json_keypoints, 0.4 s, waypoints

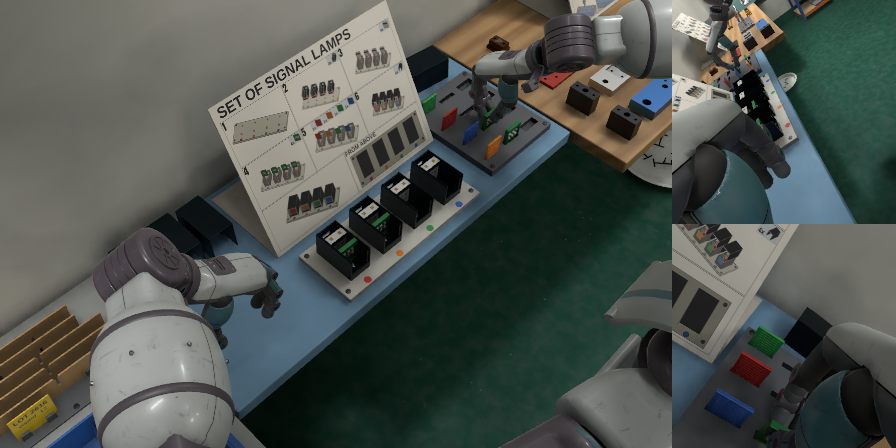R 678 -327 58, 0 0 -100, 100 -2 0, 4, tips 22 44 153, 30 68 154, 6 69 154. L 597 381 165, 1 0 -100, 1 100 0, 62, tips 21 -16 153, 30 -99 155, 5 -99 155. Base. Camera 62 722 1173, 44 -44 -78, -71 -71 0
{"right": {"points": [678.3, -327.2, 178.0, 666.1, -326.5, 58.0, 689.9, -326.9, 58.0], "thumb": [21.5, 44.5, 152.6], "index": [30.1, 68.5, 154.2], "middle": [5.6, 68.8, 154.1]}, "left": {"points": [596.8, 381.4, 285.3, 597.9, 422.1, 165.1, 597.0, 339.9, 165.4], "thumb": [21.1, -16.5, 153.0], "index": [29.8, -99.2, 154.8], "middle": [5.4, -99.0, 154.6]}, "base": [0.0, 0.0, 0.000]}

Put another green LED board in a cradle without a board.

{"right": {"points": [677.5, -320.1, 236.3, 667.0, -319.8, 116.4, 687.0, -320.1, 116.3], "thumb": [23.4, 57.6, 149.3], "index": [29.0, 60.8, 151.5], "middle": [6.5, 63.9, 152.2]}, "left": {"points": [596.8, 381.3, 285.2, 597.9, 422.0, 165.0, 597.0, 339.7, 165.3], "thumb": [21.3, -16.5, 152.9], "index": [29.7, -99.4, 154.9], "middle": [5.4, -99.1, 154.6]}}
